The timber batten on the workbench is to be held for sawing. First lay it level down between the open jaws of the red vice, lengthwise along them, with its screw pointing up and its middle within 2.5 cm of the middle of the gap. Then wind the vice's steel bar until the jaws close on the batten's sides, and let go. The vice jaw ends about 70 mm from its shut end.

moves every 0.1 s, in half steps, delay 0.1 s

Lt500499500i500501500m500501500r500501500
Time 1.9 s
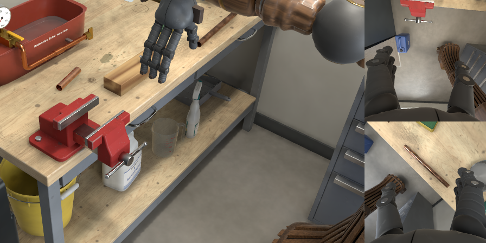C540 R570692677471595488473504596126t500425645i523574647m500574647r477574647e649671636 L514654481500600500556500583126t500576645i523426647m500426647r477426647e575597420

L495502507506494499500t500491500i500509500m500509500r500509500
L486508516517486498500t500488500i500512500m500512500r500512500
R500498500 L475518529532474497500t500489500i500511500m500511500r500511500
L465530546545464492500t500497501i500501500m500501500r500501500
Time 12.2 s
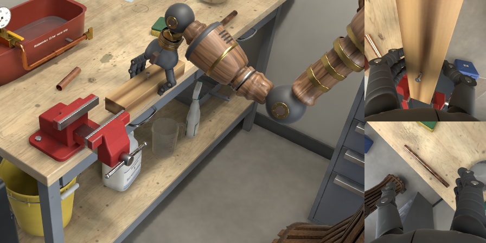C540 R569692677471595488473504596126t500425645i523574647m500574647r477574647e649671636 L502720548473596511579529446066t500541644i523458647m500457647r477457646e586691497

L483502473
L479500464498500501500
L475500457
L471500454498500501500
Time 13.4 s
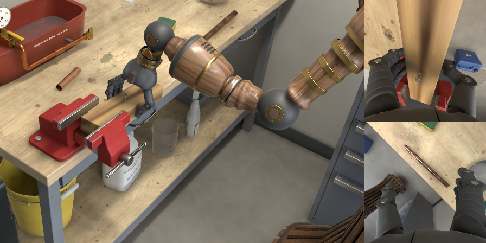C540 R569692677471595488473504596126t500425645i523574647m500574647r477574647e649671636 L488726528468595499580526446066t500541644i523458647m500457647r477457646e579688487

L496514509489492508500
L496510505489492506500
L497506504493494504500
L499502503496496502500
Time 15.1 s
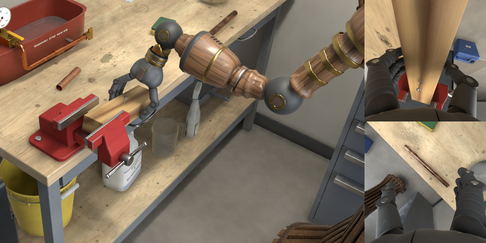C540 R570692677471595488473504596126t500425645i523574647m500574647r477574647e649671636 L490733538460589477582524449081t500549644i523451647m500451647r477450646e585690504

L532516565479494507500t500502501
L527514551482496505500
L520508537487496505500
L513506520
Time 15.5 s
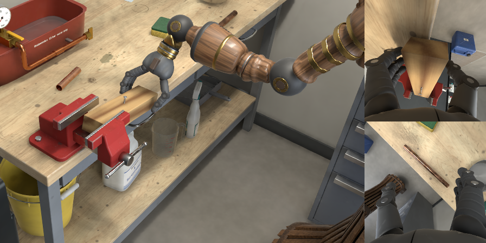C540 R570692677471595488473504596126t500425645i523574647m500574647r477574647e649671636 L496736550458582462584520449086t500553645i523449647m500449647r477449646e590688521

L506502508498500501500
L501500502
hold
hold
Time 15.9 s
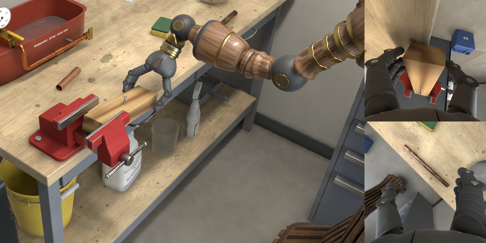C540 R570692677471595488473504596126t500425645i523574647m500574647r477574647e649671636 L497737552457581460584519449086t500553645i523449647m500449647r477449646e591687524

hold
Lt500494500i500505500m500505500r500506500
hold
Li500505500m500505500
Li500505500m500505500r500505500
Li500505500m500505500r500505500
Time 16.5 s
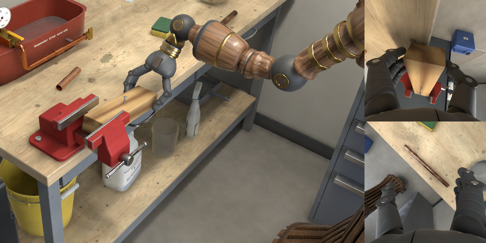C540 R570692677471595488473504596126t500425645i523574647m500574647r477574647e649671636 L497737552457581461584519449077t500548645i523453647m500454647r477454646e591687524

Lt500498500i500505500m500505500r500505500
Lt500497500i500505500m500505500r500500501
Lt500496500i500505500m500505500r500499500
Lt500501500i500505500m500501500
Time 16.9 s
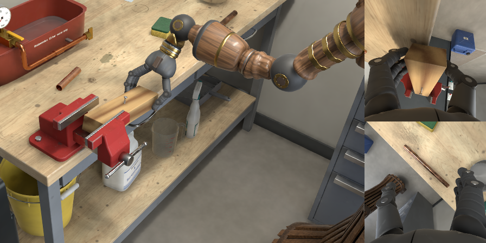C540 R570692677471595488473504596126t500425645i523574647m500574647r477574647e649671636 L497737552457581461584519449070t500547645i523459647m500459647r477457647e591687524

Li500505500
Lt500487499i500506500m500507500r500507500
Lt500471495i500512498m500514498r500514499
Lt500461490i500517497m500519497r500519498
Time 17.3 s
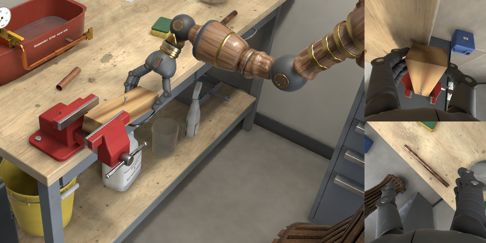C540 R570692677471595488473504596126t500425645i523574647m500574647r477574647e649671636 L497737552457581461584519449067t500545645i523462647m500461647r477459647e591687524

Li500518496
L502496499t500462490i500521496m500522496r500520497
L504492495502502499500
L507484492504504495500
L508478489506506494500
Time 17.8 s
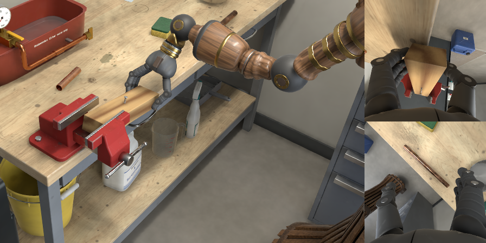C540 R569692677471595488473504596126t500425645i523574647m500574647r477574647e649671636 L498737552457582461584519449065t500543645i523462647m500461647r477460647e592687524

L511474487508508494500
L513472486509508491500
L510470485511508490500
L505470484513506491500
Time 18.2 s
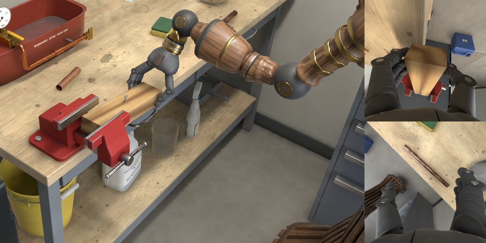C540 R570692677471595488473504596126t500425645i523574647m500574647r477574647e649671636 L500732550460586468582518445065t500543645i523462647m500461647r477460647e593690519

L498468479513504491500
L490466473513504491500
L482472466510502493500
L474482455507500496500
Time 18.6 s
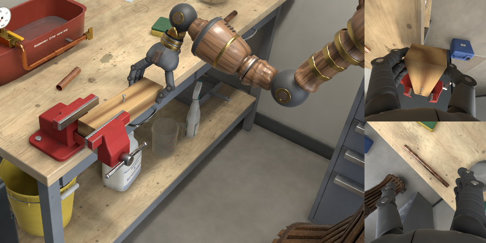C540 R570692677471595488473504596126t500425645i523574647m500574647r477574647e649671636 L500725546465591479581517443065t500543645i523462647m500461647r477460647e590691512

L468492449504500498500
L466496448
L464498449
L466498448
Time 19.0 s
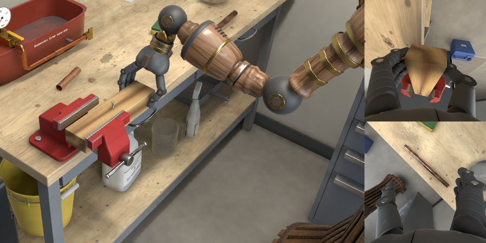C540 R570692677471595488473504596126t500425645i523574647m500574647r477574647e649671636 L494723536467593482581517444065t500543645i523462647m500461647r477460647e584689503

L468498452
L470498457
L477498465
L483498473500500500500
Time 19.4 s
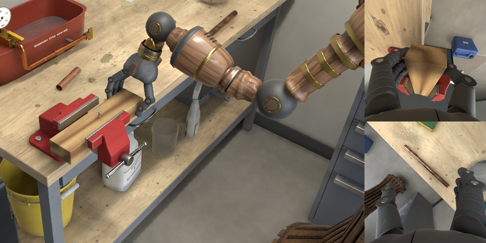C540 R570692677471595488473504596126t500425645i523574647m500574647r477574647e649671636 L487723526467593482581517444065t500543645i523462647m500461647r477460647e578687495

L489498483
L494498489
L497500495
hold
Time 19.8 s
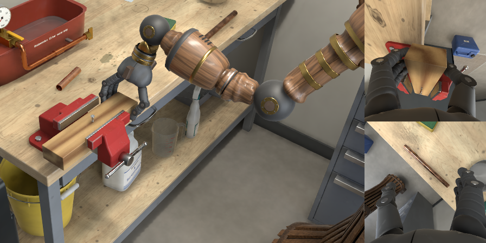C540 R570692677471595488473504596126t500425645i523574647m500574647r477574647e649671636 L484723522468593482581517444065t500543645i523462647m500461647r477460647e576686492

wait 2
Lt500471494i500516497m500517497r500515498
L503498501t500490499i500506499m500506499r500505499
Lt500501500i500499500m500499500r500499500
L503494501t500502500i500498500m500498500r500498500
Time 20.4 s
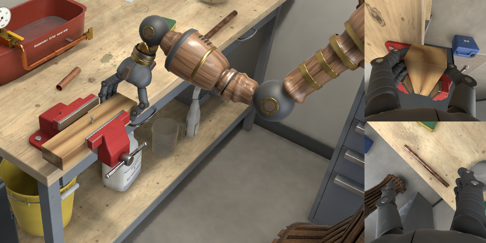C540 R569692677471595488473504596126t500425645i523574647m500574647r477574647e649671636 L484723521467593482581517444066t500544645i523462647m500460647r477459647e576685491

L504480503t500503500i500497500m500497500r500497500
L507460505501502502500t500503500i500496500m500496500r500496500
L518436509507516512500t500512500i500486500m500488500r500489500
L534426509511534521500t500518500i500479500m500480500r500482500
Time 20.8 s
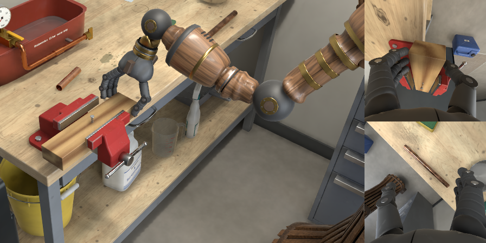C540 R569692677471595488473504596126t500425645i523574647m500574647r477574647e649671636 L485717522466592484579519442074t500548645i523458647m500456647r477455647e576685491

L556450511511552526500t500524500i500477500m500480500r500481500
L575488513510566528500t500519501i500479500m500479500r500484501
L581534512508568528500t500511500
L579568508506566524500t500506499i500494499m500493499r500492499
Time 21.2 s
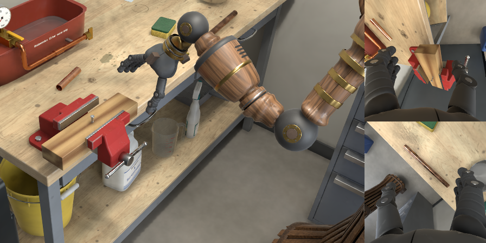C540 R570692677471595488473504596126t500425645i523574647m500574647r477574647e649671636 L497709526446584509544537418124t500572646i523429647m500430647r477432647e588691473

L570588495506560524500r500495499
L561596479505556527500
L553590463505550531500i500499500
L544574445504542537500
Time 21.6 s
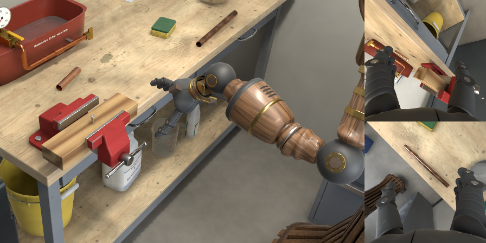C540 R570692677471595488473504596126t500425645i523574647m500574647r477574647e649671636 L512728525441572537497544410126t500575645i523427646m500427646r477426647e607690447

L536562436501536540500
L528540442499530537500
L518518452498522530500
L513506459498518526500
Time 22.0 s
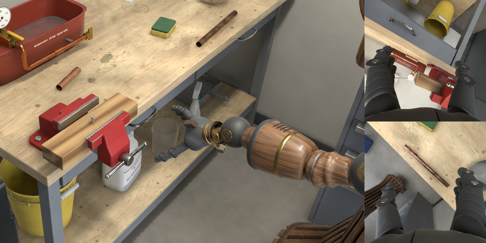C540 R570691677471595488473504596126t500425645i523574647m500574647r477574647e649671636 L519738513435555553463539416126t500576645i523426647m500426646r477426647e618680430

L513504459498516526500
L513504459496516527500
L514492454494520535500
L512476442490526546500
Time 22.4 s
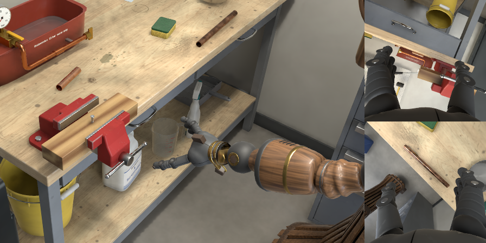C540 R570692677471595488473504596126t500425645i523574647m500574647r477574647e649671636 L522739504433543561445527421126t500576645i523426647m500426646r477426647e619673422

L506462434488530554500
L497454447484532551500
L485450467481530546500
L472456485478522534500
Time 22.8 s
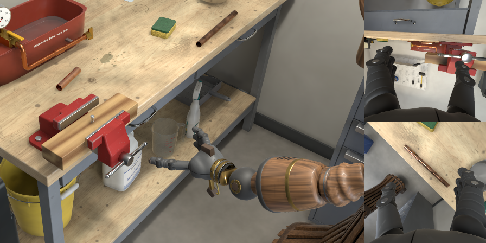C540 R570692677471595488473504596126t500425645i523574647m500574647r477574647e649671636 L522730492436526572424495435126t500576645i523426647m500426646r477426647e615661414

L469466496480514522500
L479480502488508511500
L489492501
L497498499498500501500
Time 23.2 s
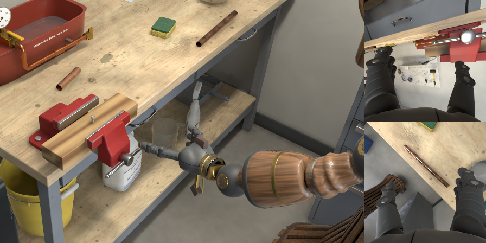C540 R569692677471595488473504596126t500425645i523574647m500574647r477574647e649671636 L517724492440525576420476445126t500576645i523426647m500426646r477426647e606652412

hold
hold
hold
hold
L490502512
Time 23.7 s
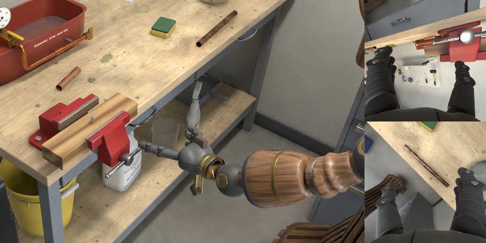C540 R570692677471595488473504596126t500425645i523574647m500574647r477574647e649671636 L517724491440526576420476445126t500576645i523426647m500426646r477426647e606652412

L484506525
L480514540
L481524549
L493540547
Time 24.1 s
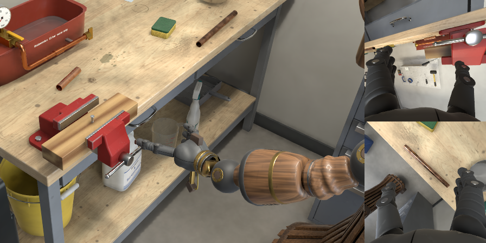C540 R570692677471595488473504596126t500425645i523574647m500574647r477574647e649671636 L514726496440526576420476445126t500576645i523426647m500426646r477426647e608660416

L507556539
L508568523
L503572505
L493576483
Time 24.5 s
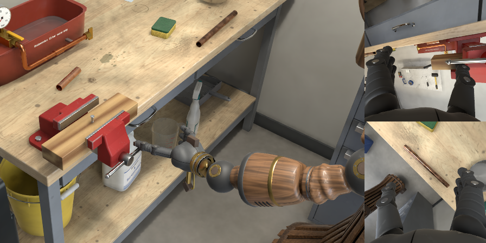C540 R570692677471595488473504596126t500425645i523574647m500574647r477574647e649671636 L513736505439525576421475445126t500578644i523426647m500426646r477426647e614677428

L479570468t500497502
L468556452t500496502
L461538439
L457514432
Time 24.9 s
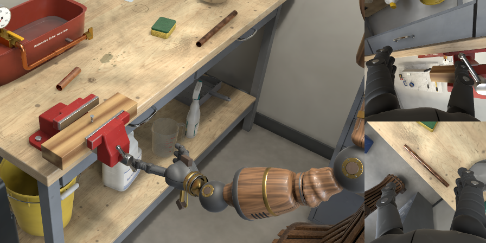C540 R570692677471595488473504596126t500425645i523574647m500574647r477574647e649671636 L509750500440525576420475445126t500574646i523426647m500426646r477426647e611685438

L455490431t500503499
L457468437t500506498
L462450445t500508497
L472432460t500510496
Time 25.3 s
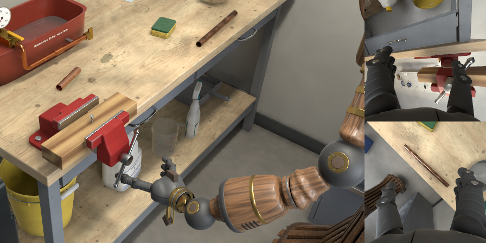C540 R570692677471595488473504596126t500425645i523574647m500574647r477574647e649671636 L501750487440526576420476445125t500569648i523426647m500426646r477426647e603682437

L482420475t500511495
L496416497t500512494
L509420518t500511494
L522432538
